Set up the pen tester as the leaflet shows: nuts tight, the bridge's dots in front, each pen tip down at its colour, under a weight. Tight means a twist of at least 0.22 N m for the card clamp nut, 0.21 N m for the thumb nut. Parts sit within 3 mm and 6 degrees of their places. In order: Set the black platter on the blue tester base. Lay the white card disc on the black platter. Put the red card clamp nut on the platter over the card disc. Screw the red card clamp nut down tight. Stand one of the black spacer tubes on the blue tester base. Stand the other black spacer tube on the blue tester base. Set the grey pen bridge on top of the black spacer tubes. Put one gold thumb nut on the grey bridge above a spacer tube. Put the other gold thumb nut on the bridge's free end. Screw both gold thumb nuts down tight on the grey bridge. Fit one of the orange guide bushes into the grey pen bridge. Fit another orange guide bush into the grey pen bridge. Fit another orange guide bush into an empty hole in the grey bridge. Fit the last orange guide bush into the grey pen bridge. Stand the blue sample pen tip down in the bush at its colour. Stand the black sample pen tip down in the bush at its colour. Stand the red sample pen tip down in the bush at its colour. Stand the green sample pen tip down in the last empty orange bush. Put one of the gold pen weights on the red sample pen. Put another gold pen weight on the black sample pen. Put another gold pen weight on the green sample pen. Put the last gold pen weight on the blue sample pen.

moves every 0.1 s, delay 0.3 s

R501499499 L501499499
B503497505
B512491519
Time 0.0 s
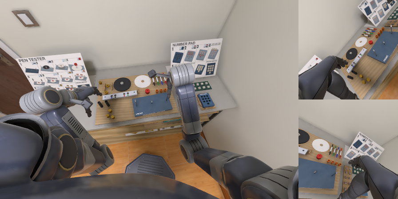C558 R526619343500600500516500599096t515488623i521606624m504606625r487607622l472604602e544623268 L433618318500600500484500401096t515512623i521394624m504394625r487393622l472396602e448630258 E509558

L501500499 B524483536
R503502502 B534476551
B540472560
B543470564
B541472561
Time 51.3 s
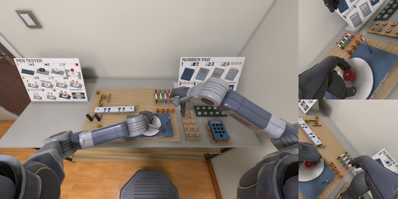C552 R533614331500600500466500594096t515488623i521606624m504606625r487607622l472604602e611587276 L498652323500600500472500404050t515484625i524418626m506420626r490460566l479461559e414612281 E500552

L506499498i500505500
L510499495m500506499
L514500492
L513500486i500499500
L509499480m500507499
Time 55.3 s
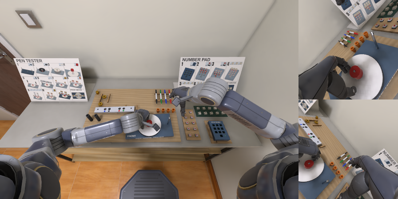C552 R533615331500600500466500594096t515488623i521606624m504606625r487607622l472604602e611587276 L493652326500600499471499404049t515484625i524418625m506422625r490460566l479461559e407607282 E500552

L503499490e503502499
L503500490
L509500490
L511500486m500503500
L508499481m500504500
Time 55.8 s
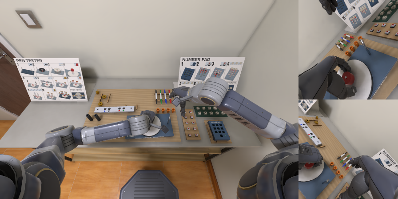C552 R533614331500600500466500594096t515488623i521606624m504606625r487607622l472604602e611587276 L500652323500600500472500404048t515484625i524422625m506421625r490460566l479461559e415609286 E500552

L500499479m500505499
L490500481m499505499
L481500489m499504499e482496492
L474500499
L469501507
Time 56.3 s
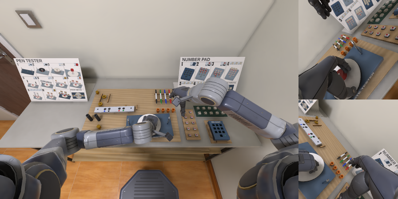C552 R533614331500600500466500594096t515488623i521606624m504606625r487607622l472604602e611587276 L503652314500600500471500404047t515484625i524422625m507422625r490460566l479461559e418612285 E500552

L467503513m498496501
L476504518m498491503
L486503524i500493501m499493502
L496502526i501488502m500497501e500494508
L504501525i501484502m501499500e506495512
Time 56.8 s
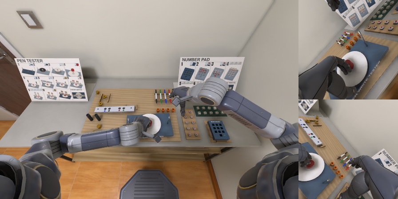C552 R533614332500600500466500594096t515488623i521606624m504606625r487607622l472604602e611587277 L492652315501600500470500404040t515484625i524431624m506427624r490460566l479461559e406609281 E500552

L514500518i502487501e514499514
L521499508i500498500e520503515
L521499501i500503500e520504512
L515500497i500505500e515504508
L508500497e508502504
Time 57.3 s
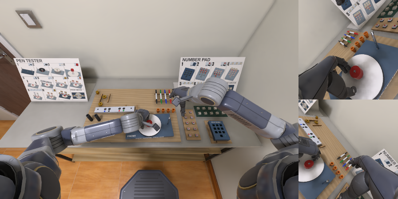C552 R533615331500600500466500594096t515488623i521606624m504606625r487607622l472604602e611587276 L493653326500600499471499404049t515484625i524418626m506422625r490460566l479461559e407606283 E500552

hold
hold
hold
L502499493
L504499488
L509499487
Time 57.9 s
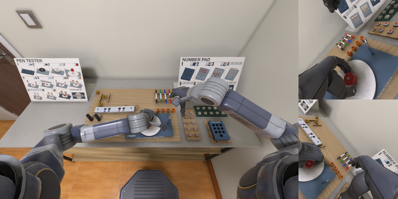C552 R533614331500600500466500594096t515488623i521606624m504606625r487607622l472604602e611587276 L499653326500600500472500404047t515484625i524423626m506422625r490460566l479461559e413608287 E500552

L512499488m500501500
L511500484
L506500480m500505499
L497500479e498502496
L487499483m500505499
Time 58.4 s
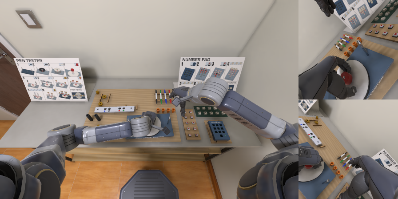C552 R533614331500600500466500594096t515488623i521606624m504606625r487607622l472604602e611587276 L503652321500600500472500404048t515484625i524423626m506419626r490460566l479461559e417609287 E500552

L479499492
L473500501m498504500
L468502509m498502500
L466504516m497498501
L478504520m498492503e485489498
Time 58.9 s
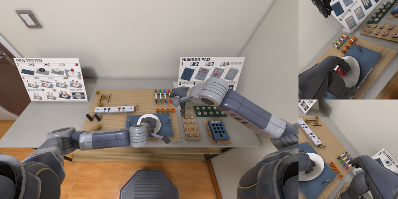C552 R533614331500600500466500594096t515488623i521606624m504606625r487607622l472604602e611587276 L501652312501600500470500405046t515484625i524423626m509424625r490460566l479461559e413610284 E500552

L489503525i499492501m498493502e495492505
L500502526i500487501m499497500e503495509
L508501523i501486501m501499500
L516499514i501493500
L521499505i501501500
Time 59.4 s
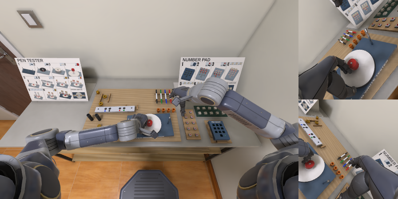C552 R534614332500600500466500594096t515488623i521606624m504606625r487607622l472604602e612587277 L490652320500600500471500404041t515484625i522432625m506424626r490460566l479461559e404605282 E500552

L522499498i500504500
L519499494
L510499491
L502500490e501501500
L504500490e504501502
